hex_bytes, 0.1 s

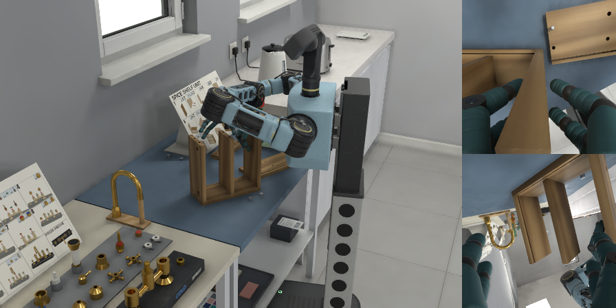R -56 882 2063, -13 32 -94, 95 -23 -21, 112, tips 18 -66 131, 19 66 131, -19 65 132, -19 -65 132. L 76 883 1926, -2 100 -2, 89 3 46, 24, tips 19 19 130, 19 -21 131, -19 -21 131, -19 19 130. Base. Camera 1869, 0 43 90, 100 0 0

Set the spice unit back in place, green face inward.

80080080080080080000A8008008008008008008008008008008008007FB7FE7E78007FE7F2C33800800800800800800800800800800800800800800800
